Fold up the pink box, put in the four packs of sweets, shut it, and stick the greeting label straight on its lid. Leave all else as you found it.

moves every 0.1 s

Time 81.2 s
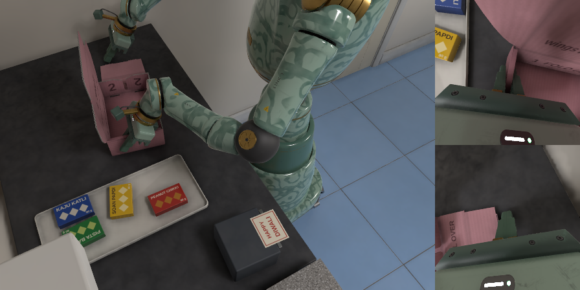C554 R409717500444582485473499596000e495655551 L438714404445582484472500596009e523656367

hold
hold
hold
hold
R503505493
R505504487
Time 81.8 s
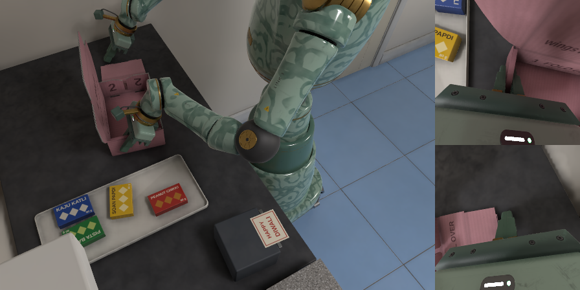C554 R409717500443581485473499596000e495655551 L438714404445582484473500596009e523656367

R506504484
R505504484
R504503487
R502501491
R502498492
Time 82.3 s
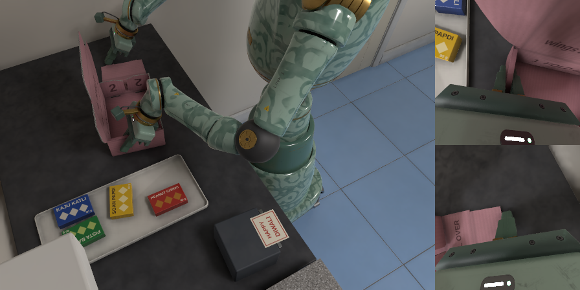C554 R410717496444581486474498596000e495656549 L438714404445582484473501596009e523656367

R502493492
R502487492
R503484491497500499500
R503485490489500496500
R503488490479499493500
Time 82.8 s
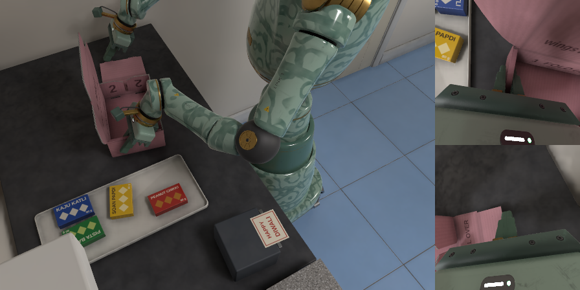C554 R411711494446582482474505596000e494654551 L438714403445582483473501596009e523656366

R503491490473499492500
R502492491473500492540
R501495493482500495540
R502499493492500498540
R503504494
